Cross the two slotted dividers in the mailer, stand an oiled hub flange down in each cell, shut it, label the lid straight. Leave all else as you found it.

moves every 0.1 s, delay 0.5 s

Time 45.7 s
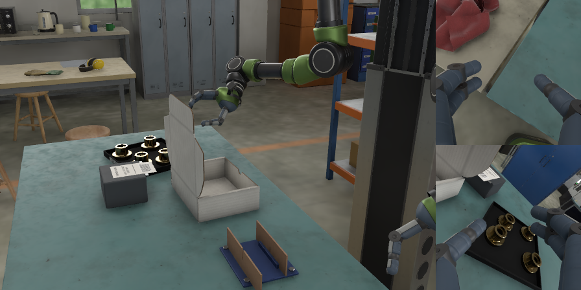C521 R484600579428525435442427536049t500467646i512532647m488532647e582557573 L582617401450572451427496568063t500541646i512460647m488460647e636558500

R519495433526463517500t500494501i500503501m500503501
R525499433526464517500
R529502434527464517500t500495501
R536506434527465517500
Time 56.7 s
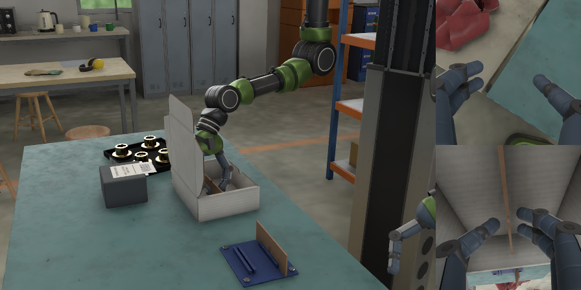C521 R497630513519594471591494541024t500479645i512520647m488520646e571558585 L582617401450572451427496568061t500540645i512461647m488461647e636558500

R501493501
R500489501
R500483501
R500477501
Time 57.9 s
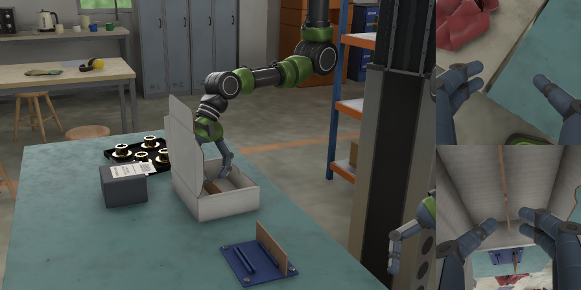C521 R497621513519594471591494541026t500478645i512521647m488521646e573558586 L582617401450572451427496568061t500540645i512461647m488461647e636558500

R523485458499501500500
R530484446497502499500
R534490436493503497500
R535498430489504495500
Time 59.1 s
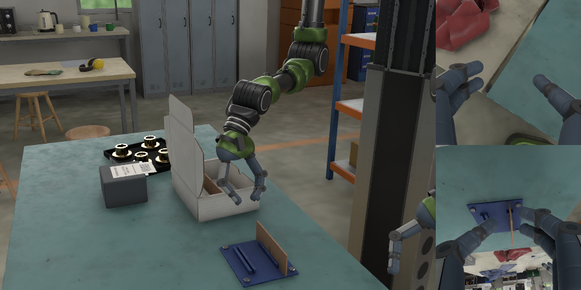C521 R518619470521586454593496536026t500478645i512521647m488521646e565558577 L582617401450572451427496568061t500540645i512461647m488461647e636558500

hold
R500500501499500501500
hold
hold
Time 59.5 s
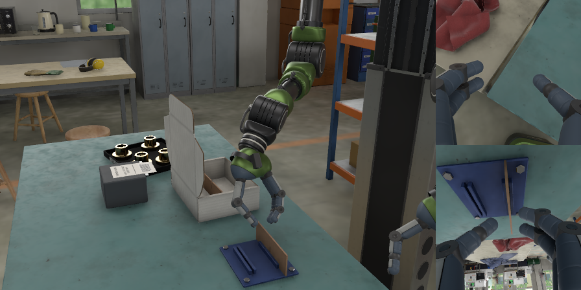C521 R524621456520582447594499535026t500478645i512521647m488521646e563557570 L582617401450572451427496568061t500540645i512461647m488461647e636558500

hold
R501509502t500504500i500495500m500495500
R502519502500501499500
R502524502t500504500i500495500
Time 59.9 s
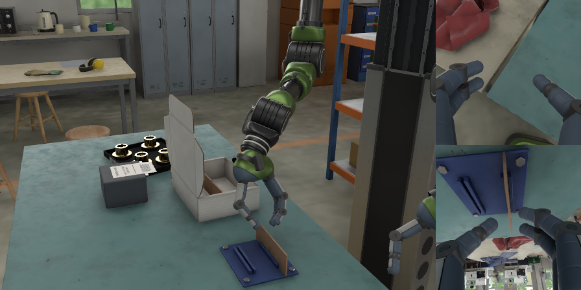C521 R524621455520582446594500535026t500478645i512521647m488521646e563557569 L582617401450572451427496568061t500540645i512461647m488461647e636558500

R501521502t500504500i500495500m500495500
R500513502t500504500i500495500m500495500
R500506501t500504500i500495500m500495500
Rt500504500i500495500m500495500
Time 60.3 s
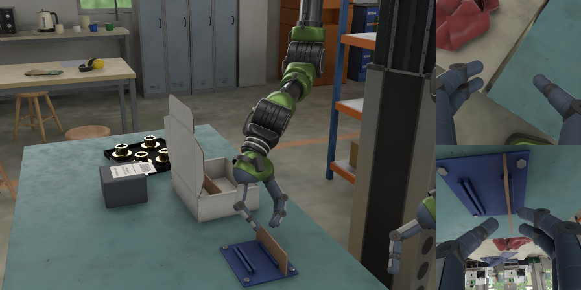C521 R524624455520582446594500535020t500481645i512518647m488518646e562557569 L582617401450572451427496568061t500540645i512461647m488461647e636558500

Rt500504500i500495500m500495500
Rt500504500i500495500m500495500
Rt500504500i500495500m500495500
Rt500504500m500496500
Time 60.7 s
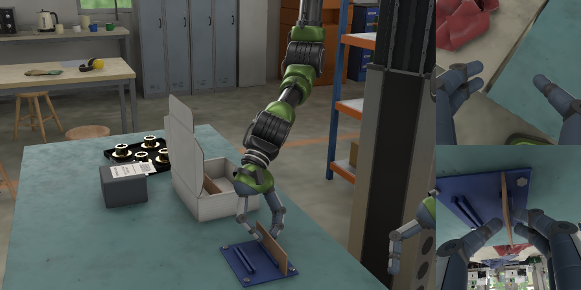C521 R525630456520582446594499534010t500485645i512512647m488512647e562557567 L582617401450572451427496568061t500540645i512461647m488461647e636558500

Rt500506497i500494497m500495497
Rt500514492i500488493m500489494
Rt500520489i500484491m500485492
Rt500518490
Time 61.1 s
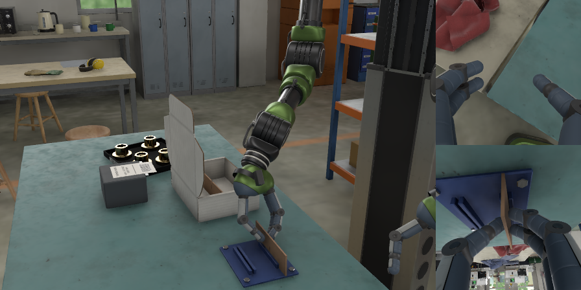C521 R525630456520582446594499534001t500489645i512508647m488507647e562557567 L582617401450572451427496568061t500540645i512461647m488461647e636558500

hold
R500492501
R500479501
R498466508500505501500
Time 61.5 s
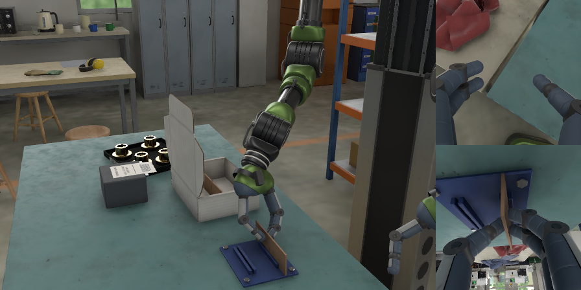C521 R525630456520582446594499534000t500492644i512506646m488506646e562557567 L582617401450572451427496568061t500540645i512461647m488461647e636558500

R496459521500513500500
R493462541500524499500
R488468558500536499500
R485476571500544499500
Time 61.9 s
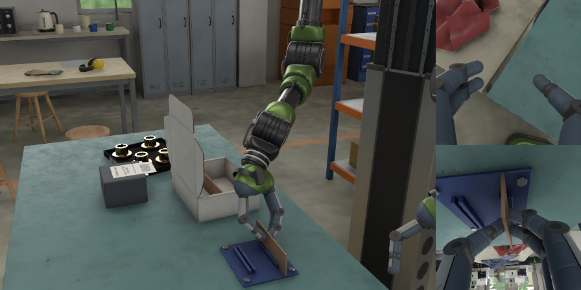C521 R525628455520582446594499534000t500492644i512506646m488506646e562557568 L582617401450572451427496568061t500540645i512461647m488461647e636558500

R484482578499549500500
R482486580499550500500
R480489580499550500500
R475490579499550499500
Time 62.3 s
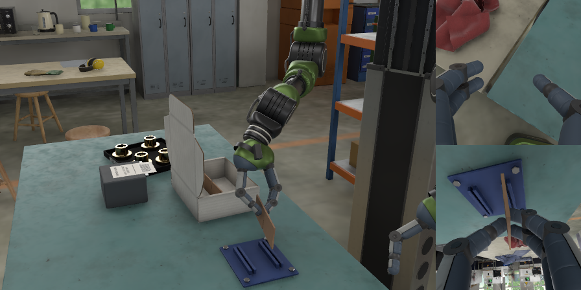C521 R522615466507582443599499511000t500492644i512506646m488506646e567558580 L582617401450572451427496568061t500540645i512461647m488461647e636558500

R470491577499550499500
R469497567499545498500
R472509554500536498500
R480520536500525499500
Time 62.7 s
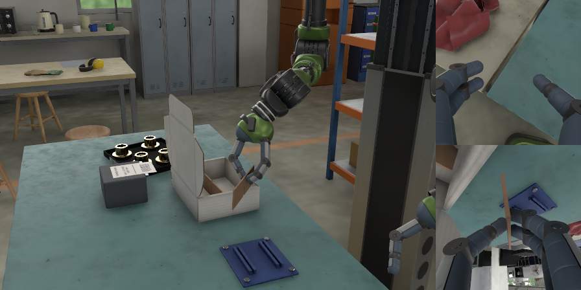C521 R515609493476581447589497455000t500492644i512506646m488506646e573557596 L582617402450572451427496568061t500540645i512461647m488461647e636558500

R489527519m500484492
R496523508
R500514503
hold
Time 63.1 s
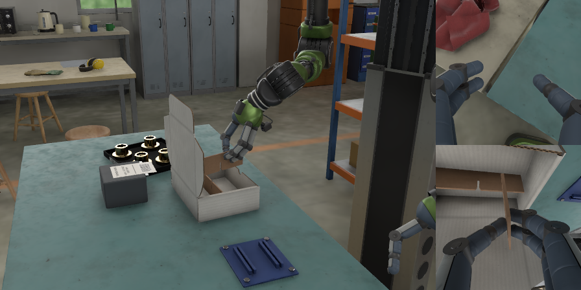C521 R504608517454582465554495416000t500492644i512506646m488506646e576557599 L582617401450572451427496568061t500540645i512461647m488461647e636558500

R501501501
hold
hold
R501504499499499499500
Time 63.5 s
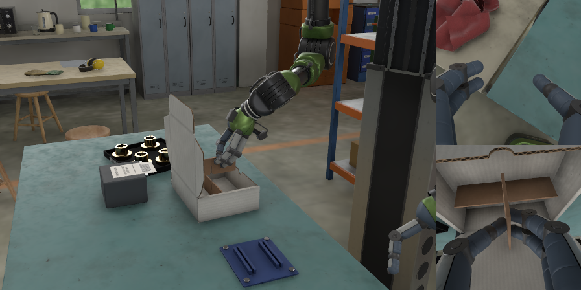C521 R501616522450582471544495410000t500492644i512506646m488506646e576557598 L582617401450572451427496568061t500540645i512461647m488461647e636558500

R501508498498499498500
R501512499
R500512500498499499500
R500513501499499500500
R500513501
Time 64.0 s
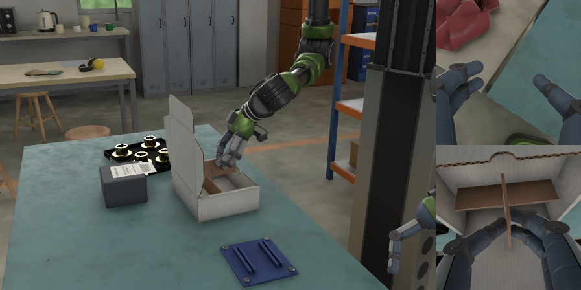C521 R501617521450582471544495410000t500492644i512506646m488506646e576557597 L582617401450572451427496568061t500540645i512461647m488461647e636558500

R501513501
R501513501
R501513501
R500514501
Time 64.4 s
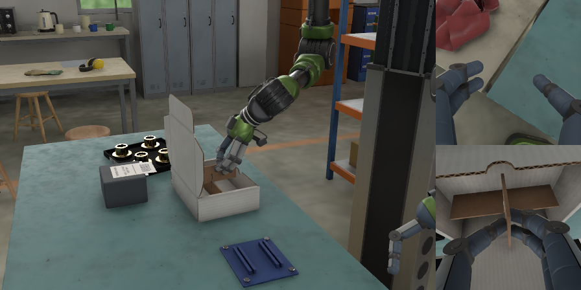C521 R501621521452582469545492411000t500492644i512506646m488506646e576557597 L582617401450572451427496568061t500540645i512461647m488461647e636558500

R500513500
R500514501
R501513501
R501513501
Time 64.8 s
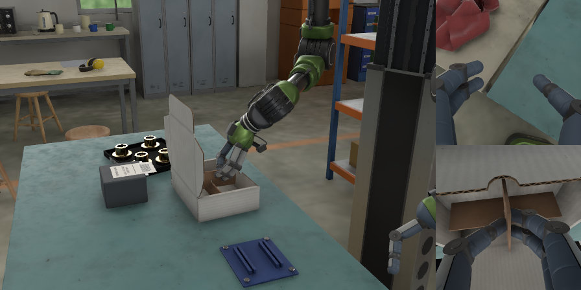C521 R501625521452582468545492411000t500492644i512506646m488506646e576557596 L582617401450572451427496568061t500540645i512461647m488461647e636558500

R500512501t500516492i500484492
hold
Rt500517492m500485494
hold
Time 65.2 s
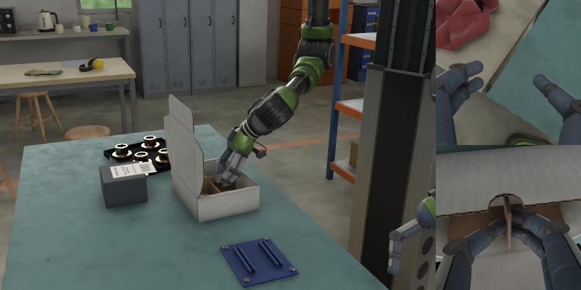C521 R501629521451581468545492411000t500492643i512506646m488506645e575557596 L582617402450572451427496568061t500540645i512461647m488461647e636558500

hold
R499501500500500500500
hold
R498501500
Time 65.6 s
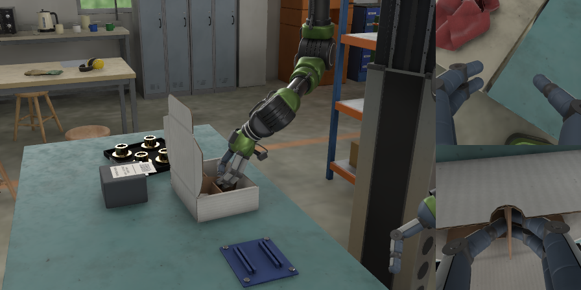C521 R501630521451581468545492411000t500492643i512506646m488506645e575557595 L583616402450571451427496568061t500540645i512461647m488461647e636558500

hold
hold
hold
R500500501500500500500
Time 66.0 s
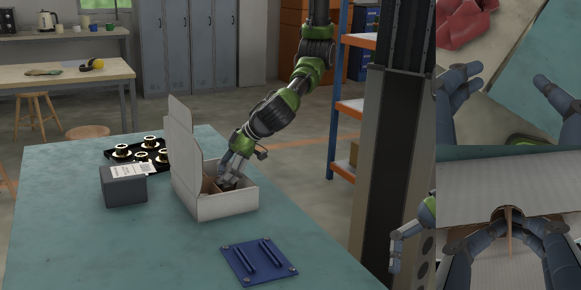C521 R501630521450581468545492411000t500492643i512506646m488506646e575557596 L582617402450572451427496568061t500540645i512461647m488461647e636558500

hold
hold
hold
R500500501
hold
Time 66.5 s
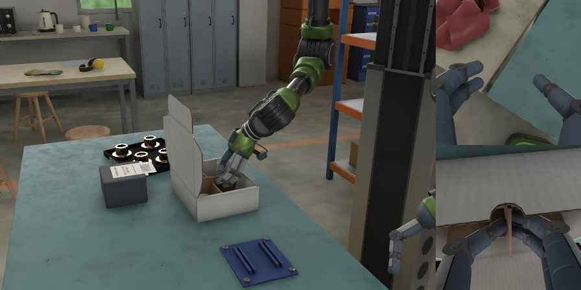C521 R501629521450581468545492411000t500492643i512506646m488506646e575557596 L582617401450572451427496568061t500540645i512461647m488461647e636558500

hold
hold
Rt500516492i500485493
R500503500t500508497i500493497m500493497
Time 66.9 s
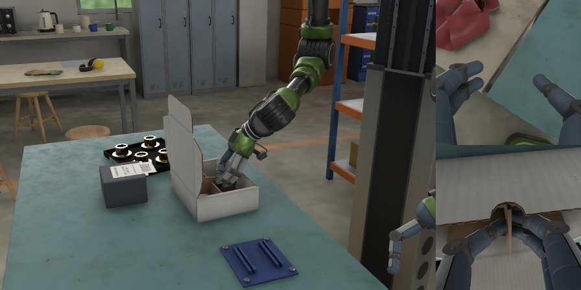C521 R501629521450580468545492411000t500492643i512506646m488506646e575557596 L582617401450572451427496568061t500540645i512461647m488461647e636558500

R500508500501500498500t500499500i500501500m500501500
R500509500t500498500i500501500m500502500
R500508501t500497500i500502500m500503500
Rt500497500i500503500m500503500
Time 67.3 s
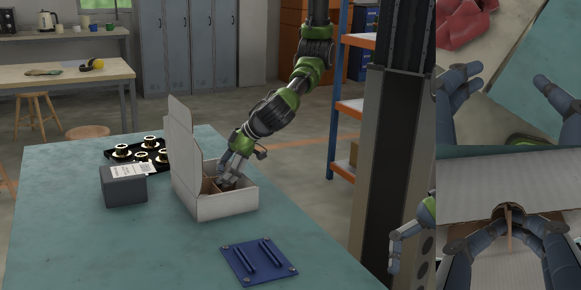C521 R501629521450581468545492411000t500492643i512506646m488506646e575557596 L582617401450572451427496568061t500540645i512461647m488461647e636558500

Rt500490501i500511500m500510500
Rt500489501i500512500m500511500
Rt500492501i500509500m500509500
hold
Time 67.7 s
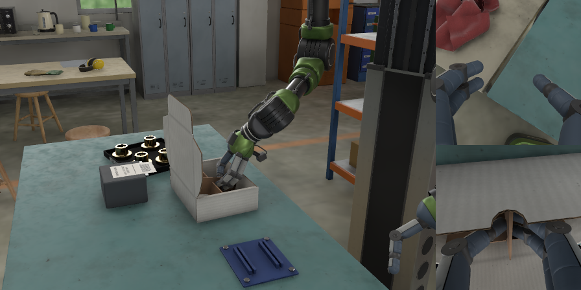C521 R501632521452582468545492411002t500490644i512509647m488509647e575557595 L582617401450572451427496568061t500540645i512461647m488461647e636558500

hold
hold
R500499500
R500497500
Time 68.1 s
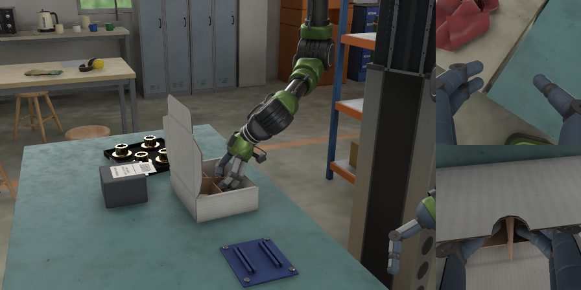C521 R501632521452582469545492411022t500479645i512519647m488519646e575557595 L582617401450572451427496568061t500540645i512461647m488461647e636558500

R500496501
R501492501
R501487501
R501481501
R500476501
R500479501
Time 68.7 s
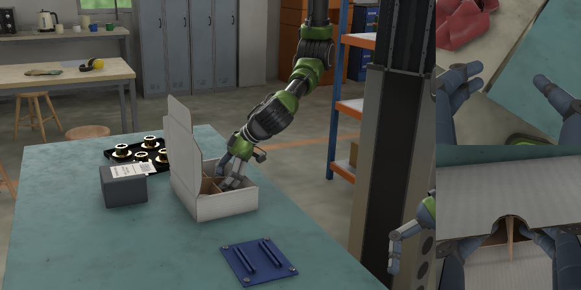C521 R501632521452582469545492411025t500479645i512521647m488521647e575557595 L582617401450572451427496568061t500540645i512461647m488461647e636558500

hold
R501495501
hold
hold
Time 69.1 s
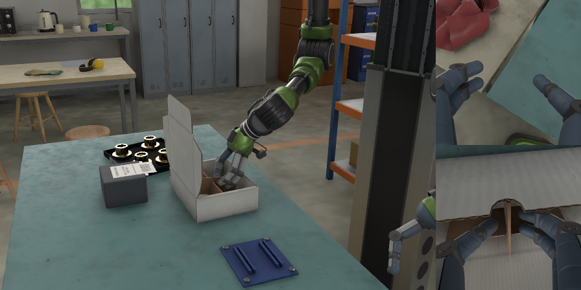C521 R501627521452582468545492411025t500479645i512521647m488521647e576557596 L582617401450572451427496568061t500540645i512461647m488461647e636558500

R500499500500500499500
R498496496500499495500
R496493491500497491500
R494491486500496487500
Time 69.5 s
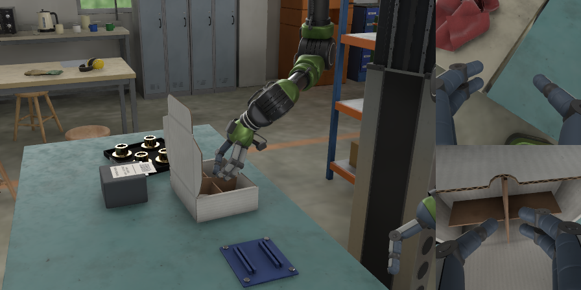C521 R501623521452582469545492411025t500479645i512521647m488521647e576557597 L582617401450572451427496568061t500540645i512461647m488461647e636558500

R493490484501495484500
R493492485501496485500
R494497489501496489500
R497503495500498494500
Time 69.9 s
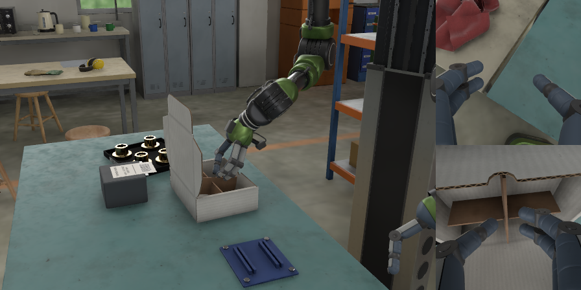C521 R500622520456584468546490412025t500479645i512521647m488521647e575557595 L582617401450572451427496568061t500540645i512461647m488461647e636558500

R499507499500499497500
R501509501
R501510501
R501511500t500498501
